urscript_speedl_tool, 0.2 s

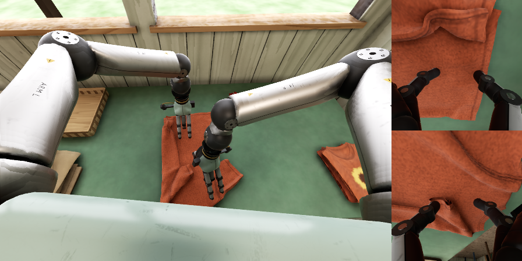R 22 591 187, -17 98 -11, 51 0 -86, 55, tips 0 -37 145, 23 102 129, 0 36 147, -23 102 129. L -60 617 454, -1 100 0, -9 0 100, 55, tips 0 37 145, 23 -102 129, 0 -35 146, -23 -102 129. Base. Head 5 57. Camera 652, 0 84 54, 100 0 0

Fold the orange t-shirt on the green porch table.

speedl(in_tool([0.001, 0.004, -0.006, 0.00, 0.00, 0.00]), a=5) # right
rq_move(144) # right
set_thumb([0.000, 0.000, 0.000]) # right
set_index([0.000, 0.000, 0.000]) # right
set_middle([0.000, 0.000, 0.000]) # right
set_ring([0.000, 0.000, 0.000]) # right
speedl(in_tool([-0.008, 0.000, 0.000, 0.00, -0.04, 0.00]), a=5) # left
rq_move(142) # left
set_thumb([0.000, 0.000, 0.000]) # left
set_index([0.000, 0.000, 0.000]) # left
set_middle([0.000, 0.000, 0.000]) # left
set_ring([0.000, 0.000, 0.000]) # left
set_base([0.000, 0.000, 0.00])
set_head([0.00, 0.00])
